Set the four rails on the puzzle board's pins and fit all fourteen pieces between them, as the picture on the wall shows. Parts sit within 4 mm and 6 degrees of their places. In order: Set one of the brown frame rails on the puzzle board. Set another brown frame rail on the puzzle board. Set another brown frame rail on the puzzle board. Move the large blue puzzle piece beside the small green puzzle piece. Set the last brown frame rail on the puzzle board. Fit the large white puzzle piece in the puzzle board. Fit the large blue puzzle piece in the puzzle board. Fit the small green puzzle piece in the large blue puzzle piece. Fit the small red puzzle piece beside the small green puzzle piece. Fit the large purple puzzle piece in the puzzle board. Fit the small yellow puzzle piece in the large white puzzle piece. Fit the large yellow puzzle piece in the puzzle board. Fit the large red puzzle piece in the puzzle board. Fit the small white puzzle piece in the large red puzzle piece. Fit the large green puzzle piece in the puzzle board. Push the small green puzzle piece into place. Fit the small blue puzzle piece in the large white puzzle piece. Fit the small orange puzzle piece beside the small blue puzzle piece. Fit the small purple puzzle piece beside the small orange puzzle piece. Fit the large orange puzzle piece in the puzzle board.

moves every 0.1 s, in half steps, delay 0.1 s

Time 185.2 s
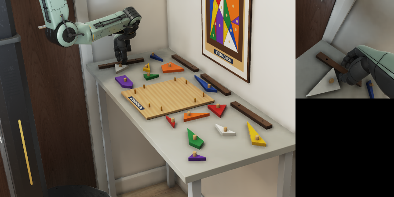C526 R458704781500600500467500594032t519531648i531582650m508582650r487549580e410641696

R500508500
R500510500
R500510500
R500500500
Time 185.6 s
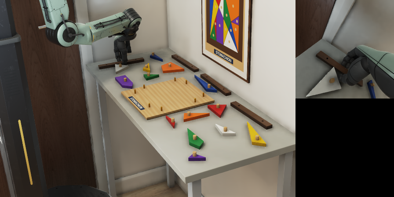C526 R458706781500600500467500594033t520530649i531582650m508582650r487549580e410641696

hold
hold
hold
hold
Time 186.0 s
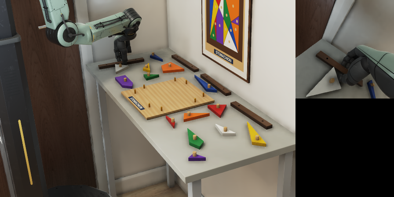C526 R458706781500600500467500594033t520530649i531582650m508582650r487549580e410641696

Rt500501500
Rt500503500i500499500m500498500
R500500500t500506500i500496500m500496500
R500498500m500496500
Rt500505500i500496500m500496500
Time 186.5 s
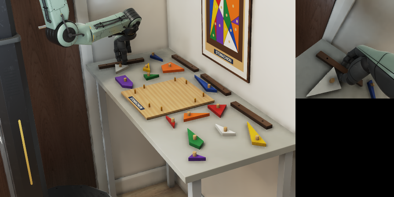C526 R458705781500600500467500594027t520533649i531580650m508579650r487549580e410641696

Rt500504500i500496500m500496500
Rt500504500i500496500m500495500
Rt500501500i500500499m500499500
Rt501509497i499497499m500497498r500500498
Rt501518494i499493498m500494497r500500496
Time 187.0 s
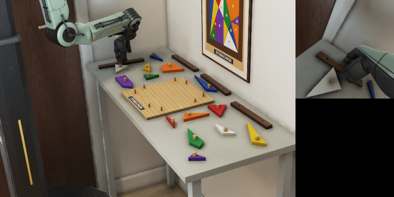C526 R458705781500600500467500594021t520536649i531576650m508576650r487549580e410641696

Rt502523492i499490497m499490495
Rt502520493i499489497m499490496r500500496
R500502500t502520494m499489496r500500497
Rr500500497
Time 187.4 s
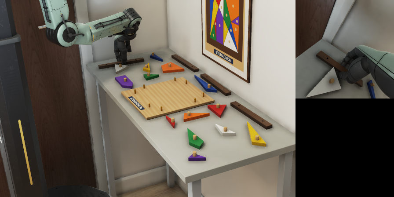C526 R458705781500600500467500594018t520539648i531576650m508576649r487549576e410641696

Rr500500497
Rr500501497
hold
Rt502521493r500501497
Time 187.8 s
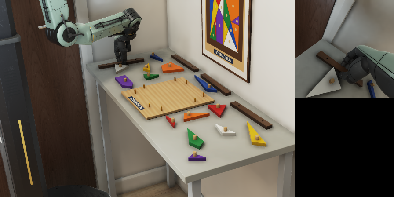C526 R458705781500600500467500594018t520538648i531576650m508576649r487549573e410641696

hold
Rr500501497
R500498500
R500480500
